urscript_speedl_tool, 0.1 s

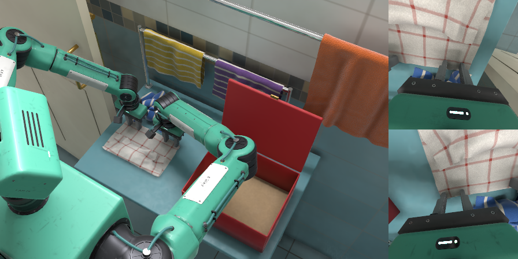R -102 1311 866, 0 100 0, -86 0 52, 34. L -242 1312 943, -1 100 0, -85 0 52, 31. Base. Camera 1328, -1 82 57, 100 1 0

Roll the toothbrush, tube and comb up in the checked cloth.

speedl(in_tool([-0.003, 0.001, 0.004, 0.00, 0.00, 0.00]), a=5) # right
rq_move(176) # right
speedl(in_tool([0.000, 0.000, 0.000, 0.03, 0.02, 0.00]), a=5) # left
rq_move(187) # left
set_base([0.000, 0.000, 0.00])
